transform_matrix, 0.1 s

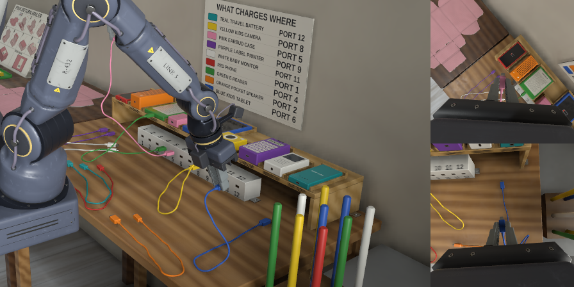R 399 -389 155, 37 2 -93, 5 -100 -1, 13. L 580 350 342, 27 26 -93, 70 -71 0, 13. Base. Camera -403 -1260 696, 62 70 -35, 76 -65 5
right matrix: 0.926 0.047 0.374 0.399 0.040 -0.999 0.024 -0.389 0.374 -0.008 -0.927 0.155; gripper: 0.013
left matrix: 0.661 0.700 0.270 0.580 0.649 -0.714 0.262 0.350 0.377 0.002 -0.926 0.342; gripper: 0.013
base: 0.000 0.000 0.000

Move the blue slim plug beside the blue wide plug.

right matrix: 0.907 -0.214 0.362 0.419 -0.198 -0.977 -0.079 -0.409 0.371 0.000 -0.929 0.124; gripper: 0.000
left matrix: 0.661 0.700 0.270 0.580 0.649 -0.714 0.262 0.350 0.376 0.002 -0.927 0.342; gripper: 0.000
